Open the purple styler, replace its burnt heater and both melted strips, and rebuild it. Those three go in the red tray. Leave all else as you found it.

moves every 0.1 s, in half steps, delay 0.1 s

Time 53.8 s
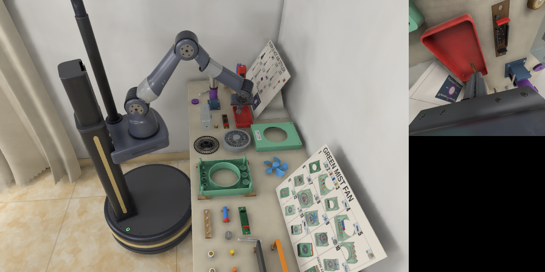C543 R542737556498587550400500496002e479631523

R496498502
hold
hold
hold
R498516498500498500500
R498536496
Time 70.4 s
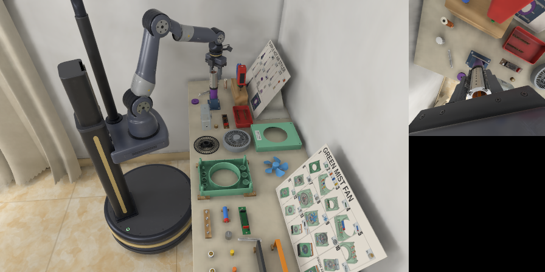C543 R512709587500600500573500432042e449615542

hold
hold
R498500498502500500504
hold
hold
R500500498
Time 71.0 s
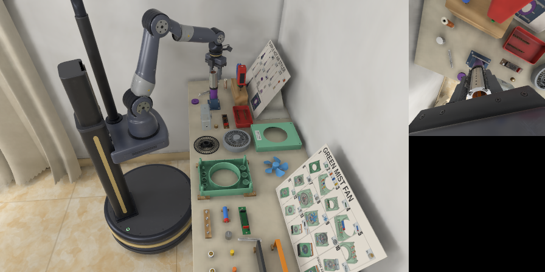C543 R511709587500600500573500432042e448615542

hold
hold
hold
hold
hold
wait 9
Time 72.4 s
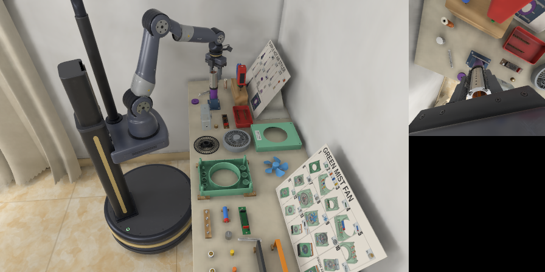C543 R512709587500600501573500432042e448615542

hold
hold
hold
hold
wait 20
R500484498
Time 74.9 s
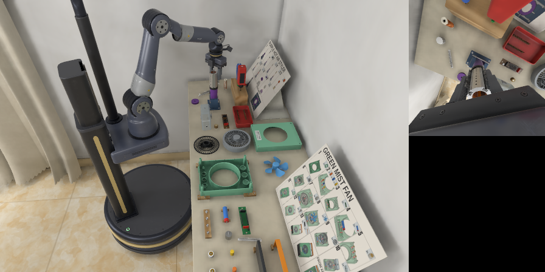C543 R512709587500600500573500432042e448615542

R500458498
R498432498
R498418500
R500414500
R500416498
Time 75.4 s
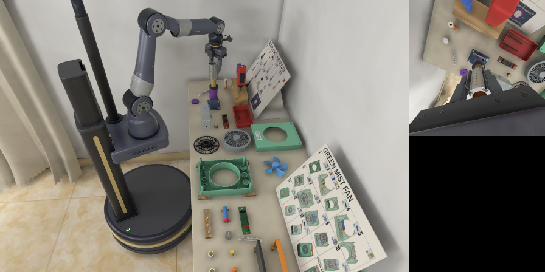C543 R511693587500600501573500432041e445613539

R500418498
R500426498
R496444506
R488468516500498500500
R476498534
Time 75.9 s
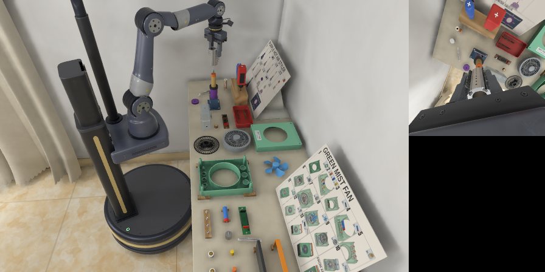C543 R511675588500600501573500432041e442612538

R466534554500496500500
R459560566500494500500
R457572568500492502500
R459576564500492502500
R461582562502490500500
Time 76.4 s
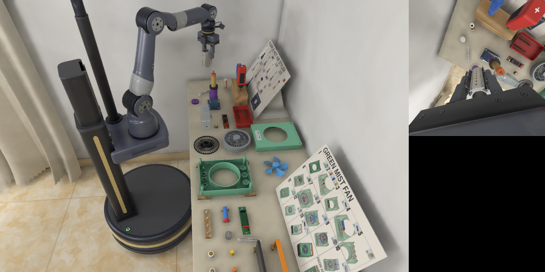C543 R501687604500600500577500436041e442613544

R462584560502490500500
R464582556502490500500
R464586554500490500500
R466586552500492500500
R470592548502494500500
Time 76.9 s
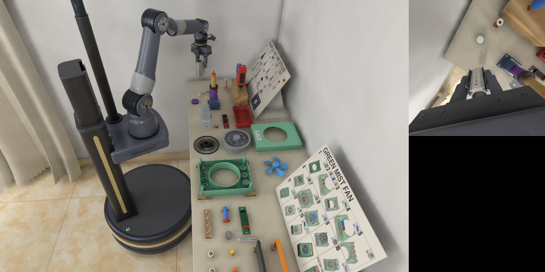C543 R491712621500600500583500444041e445619556

R476594536502496500500
R484592522
R492586508500498500500
R498568500
R500546498
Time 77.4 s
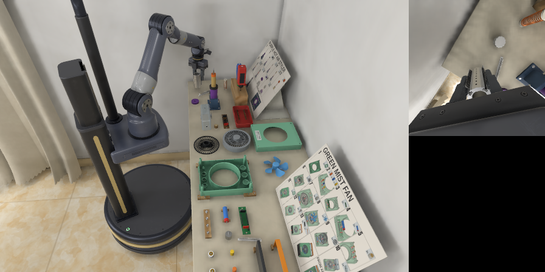C543 R486737628499600499584500446041e449628570

R500524496
hold
R500500498
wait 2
R500502498502500500521
hold
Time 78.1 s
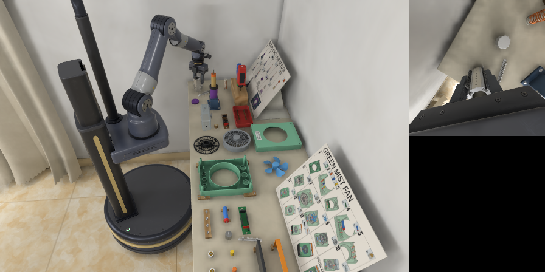C543 R486742628499600500584500446041e451631572

hold
hold
hold
hold
R500486498
R500466498
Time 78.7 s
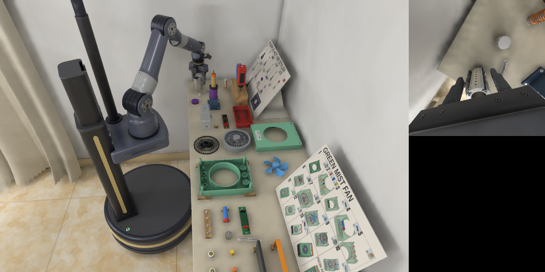C543 R486742628499600500584501446062e451631572

R500446498
R500434498
R502420494500502500500
R504408486500506500500
R512402474500510500500
